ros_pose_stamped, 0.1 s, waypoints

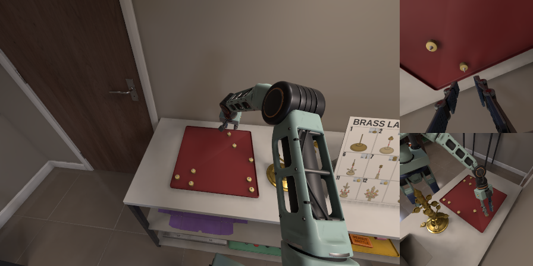R 723 276 82, 50 1 -86, -3 100 0, 38. Camera -4 166 727, 66 27 -70, 38 -93 0
pose: {position: {x: 0.7226, y: 0.2757, z: 0.0816}, orientation: {x: -0.012, y: 0.965, z: 0.004, w: 0.260}}
gripper: {position: 0.0385}

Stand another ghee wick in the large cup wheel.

pose: {position: {x: 0.7218, y: 0.2768, z: 0.0800}, orientation: {x: -0.013, y: 0.965, z: 0.005, w: 0.261}}
